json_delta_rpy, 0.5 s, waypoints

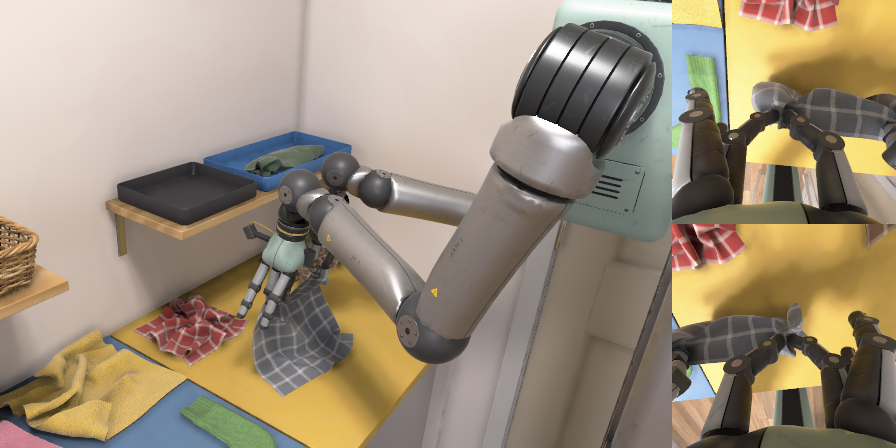R 546 -49 963, 15 -1 -99, -7 -100 0, 0, tips 0 -6 146, 23 78 145, 0 11 147, -23 78 145. L 543 94 962, 15 1 -99, 7 -100 0, 0, tips 0 6 145, 23 -88 141, 0 -12 147, -23 -78 145. Base. Camera -24 854 1549, 47 -79 -41, -84 -54 8

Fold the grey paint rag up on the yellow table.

{"right": {"position": {"x": 24.2, "y": -0.2, "z": -31.8}, "rotation": {"roll": 0.3, "pitch": 2.4, "yaw": 0.0}, "thumb": {"thumb_x": 0.0, "thumb_y": 22.8, "thumb_z": -12.9}, "index": {"index_x": 0.0, "index_y": 0.1, "index_z": -0.1}, "middle": {"middle_x": 0.0, "middle_y": -33.0, "middle_z": -18.9}, "ring": {"ring_x": 0.0, "ring_y": -1.0, "ring_z": 0.0}}, "left": {"position": {"x": 25.0, "y": -0.1, "z": -31.7}, "rotation": {"roll": -0.3, "pitch": 2.3, "yaw": 0.2}, "thumb": {"thumb_x": 0.0, "thumb_y": -21.9, "thumb_z": -12.9}, "index": {"index_x": 0.0, "index_y": -1.3, "index_z": -0.6}, "middle": {"middle_x": 0.0, "middle_y": 33.9, "middle_z": -19.9}, "ring": {"ring_x": 0.0, "ring_y": 0.7, "ring_z": -0.4}}, "base": {"forward": 0.1, "left": 0.1, "turn_left": 0.0}}
